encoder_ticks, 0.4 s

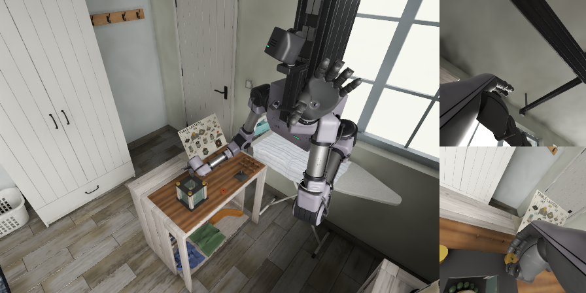R joints -1 16 72 -22 -84 112, 337 -511 174, -1 -4 -100, -31 -95 4, 15, tips 10 30 123, 22 60 125, 5 61 125, -12 41 57, -27 39 52. L joints 65 18 125 150 55 -150, 512 331 1127, 86 44 25, 36 -18 -91, 96, tips 15 12 123, 26 -105 124, 5 -106 125, -16 -106 122, -40 -102 103. Torso joints 760. Base. Camera 897 563 1322, -47 -64 -61, -80 60 0
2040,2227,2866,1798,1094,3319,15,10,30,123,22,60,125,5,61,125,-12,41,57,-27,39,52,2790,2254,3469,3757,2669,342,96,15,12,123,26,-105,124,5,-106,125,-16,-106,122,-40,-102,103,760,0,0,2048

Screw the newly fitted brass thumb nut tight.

2118,2229,2783,1853,989,3460,0,22,67,106,21,43,117,5,44,116,-12,42,57,-27,40,51,2789,2254,3470,3757,2670,342,96,15,12,123,26,-105,124,5,-106,125,-16,-106,122,-40,-102,103,760,0,0,2048
